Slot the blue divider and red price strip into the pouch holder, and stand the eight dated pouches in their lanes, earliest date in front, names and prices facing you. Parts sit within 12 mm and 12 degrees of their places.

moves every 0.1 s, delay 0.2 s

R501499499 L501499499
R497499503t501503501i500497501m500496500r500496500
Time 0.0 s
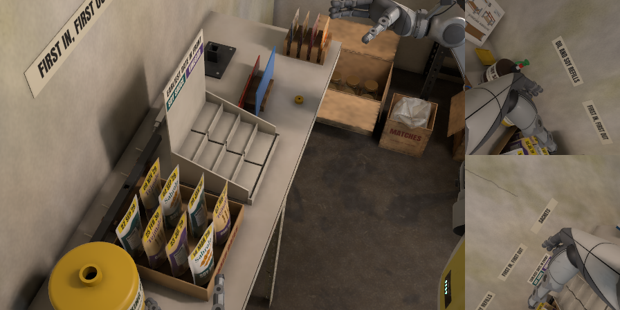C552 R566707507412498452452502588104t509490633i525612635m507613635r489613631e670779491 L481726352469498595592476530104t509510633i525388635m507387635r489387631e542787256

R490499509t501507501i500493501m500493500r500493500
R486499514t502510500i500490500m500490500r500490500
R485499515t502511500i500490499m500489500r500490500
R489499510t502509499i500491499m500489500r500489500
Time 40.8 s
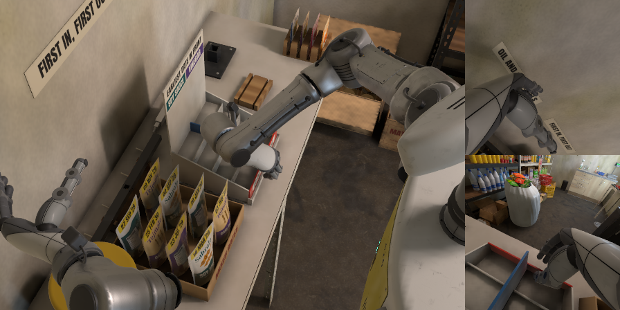C552 R519796478498593536596512474033t514526634i525575635m507576635r489576632e568707485 L432662368491498600597476509104t509510633i525388635m507387635r489387631e470722261

R494449491494521502500e497463511
R491462487493531503500e501479506
R488477484493539505500e503490503
R487490481493543506500e507497502
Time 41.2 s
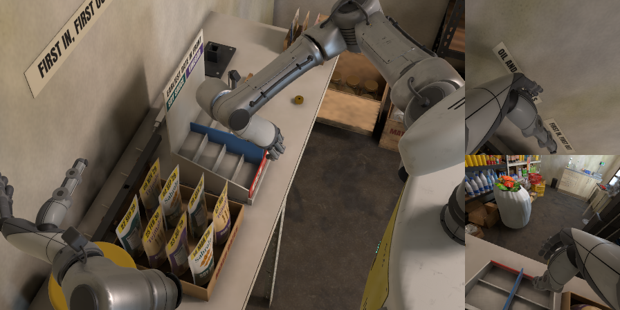C552 R517773474502595531587513452048t513519634i525583636m507583635r488583632e568690491 L432662368491498600597476509104t509510633i525388635m507387635r489387631e470722261

R487497480494546507500e516503502
R487498480496547507500e521504502
R487499479498546506500
R487499478498546505500
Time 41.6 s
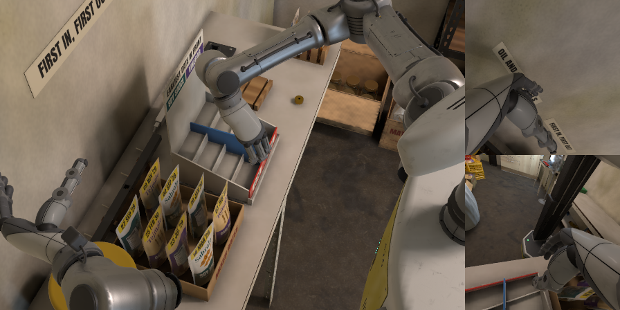C552 R511770466510598519539514409048t513519634i525583636m507583635r489583632e575690492 L432662368491498600597476509104t509510633i525388635m507387635r489387631e470722261

R486499478498546504500
R486499480497547505500
R488500480496547507500
R489500480495547510500
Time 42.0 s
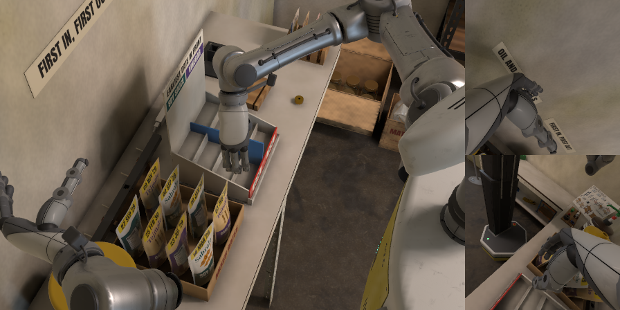C552 R505769457514599509472513405048t513519634i525583636m507583635r489583632e585689493 L432662368491498600597476509104t509510633i525388635m507387635r489387631e470722261

R491499481495543512500
R492499480496538514500
R492499478497537514500e541563474
R492500477498538514500e541593454
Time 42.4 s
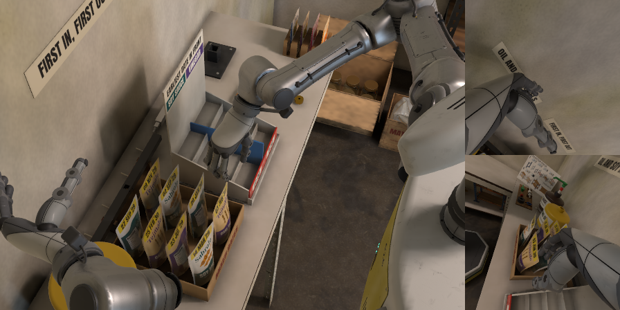C552 R500769449502600497419500442048t513519634i525583636m507583635r489583632e600694491 L432662368491498600597476509104t509510633i525388635m507387635r489387631e470722261

R491500480499540515500e533605433
R491500481501541515500e520603416
R492500482502538513500
R494500485502530510500
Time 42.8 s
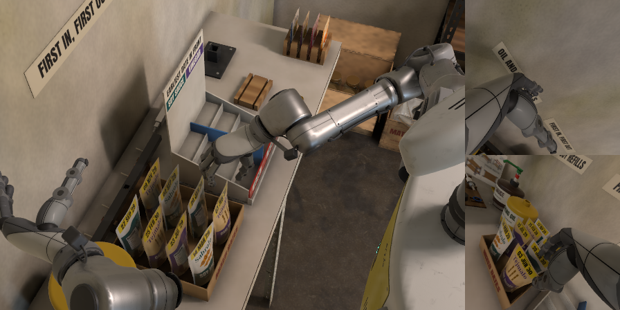C552 R495769441480598499402480494048t513519634i525583636m507583635r489583632e614734465 L432662368491498600597476509104t509510633i525388635m507387635r489387631e470722261

R496501489501520506500
R498502494501510503500
R500502498
hold
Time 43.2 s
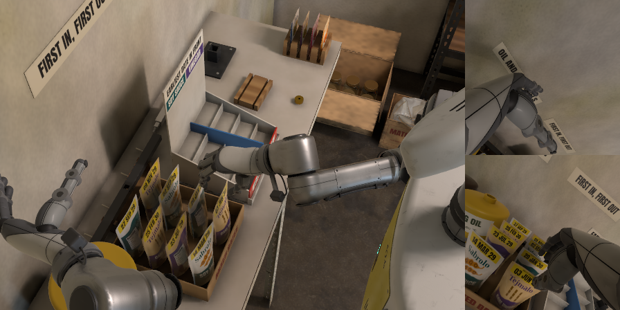C552 R492769435470595510410469531048t513519634i525583636m507583635r489583632e613753441 L432662367491498600597476509104t509510633i525388635m507387635r489387631e470722261

hold
hold
hold
R501507499500501500500t501505500i500497500m500497500r500497500
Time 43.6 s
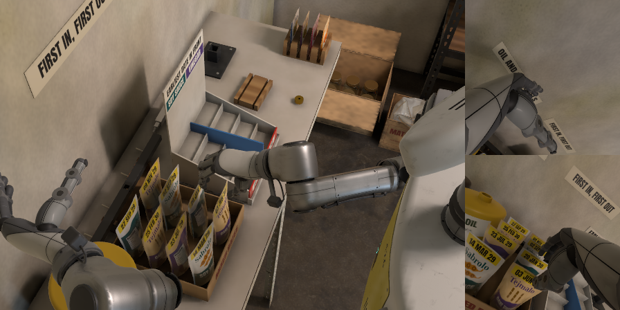C552 R492770436470595511411468531048t513519634i525583636m507583635r489583632e613753441 L432662368491498600597476509104t509510633i525388635m507387635r489387631e470722261

R501516499500502501500t501507500i500494500m500495500r500494500
R502524499500502501500m500495500
R503529499t501505500i500494500m500495500r500494500
R502531499t501504500i500494500m500495500r500494500
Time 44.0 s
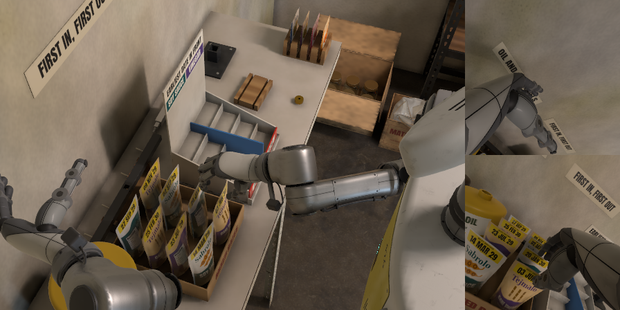C552 R492774435469595511411467533039t514524634i525579636m507579635r489579632e615754437 L432662368490498600597476509104t509510633i525388635m507387635r489387631e470722261

R502531499t501504500i500494500m500495500r500494500e504503491
R502525499t501504500i500494500m500495500r500494500
R502518499t501504500i500494500m500495500r500494500
R502510500t501504500i500494500m500495500r500494500
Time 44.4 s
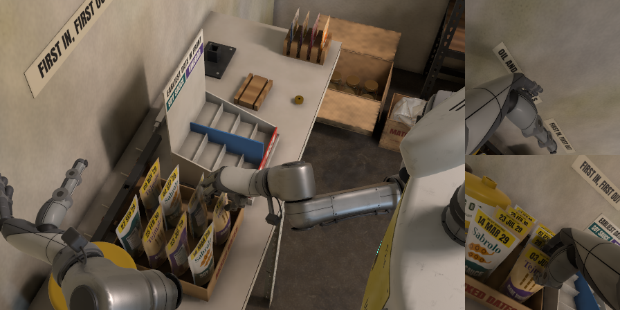C552 R493788435470595512412467533028t515529634i525572636m507573635r489572632e618756432 L432662368490498600597476509104t509510633i525388635m507387635r489387631e470722261

Rt501504500i500494500m500495500r500494499
R501500500t501504500i500493500m500495500r500494499
Rt501505500i500493499m500494500r500494500
Rt501506500i500492499m500494500r500495500
